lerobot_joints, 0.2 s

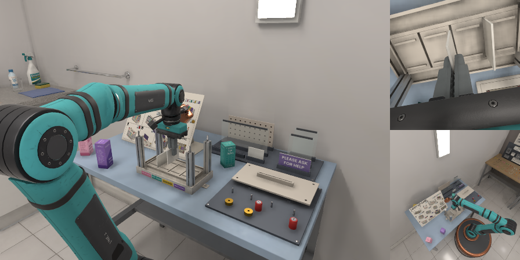R joints -3 -25 125 0 80 14, 402 21 923, 0 0 -100, 19 98 0, 2. Base. Camera -402 -427 1377, 85 37 -37, 40 -92 -1
{"j1.pos": -3.5, "j2.pos": -24.7, "j3.pos": 124.9, "j4.pos": 0.0, "j5.pos": 79.6, "j6.pos": 14.4, "grip.pos": 2, "forward.pos": 0.0, "left.pos": 0.0, "turn_left.pos": 0.0}

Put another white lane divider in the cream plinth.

{"j1.pos": -3.4, "j2.pos": -24.6, "j3.pos": 125.7, "j4.pos": 0.0, "j5.pos": 78.7, "j6.pos": 14.3, "grip.pos": 0, "forward.pos": 0.1, "left.pos": 0.1, "turn_left.pos": 0.0}
